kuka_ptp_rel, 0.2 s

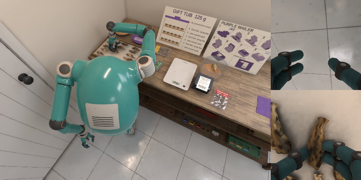R joints 116 35 -73 92 -93 88 115, 500 43 787, 3 6 -100, -84 54 1, 18, tips 0 -19 145, 12 16 146, -12 16 146. L joints -33 13 -17 79 -164 30 -39, -250 251 340, -30 -11 -95, 77 -61 -17, 39, tips 0 29 146, 12 -28 146, -12 -28 146. Torso joints 324. Base. Camera -454 -212 1678, 51 4 -86, 4 -100 -3

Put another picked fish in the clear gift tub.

R: GRIP(14.8)
R: SET_index({index_x 0.0, index_y -2.0, index_z 0.2})
L: GRIP(39.9)
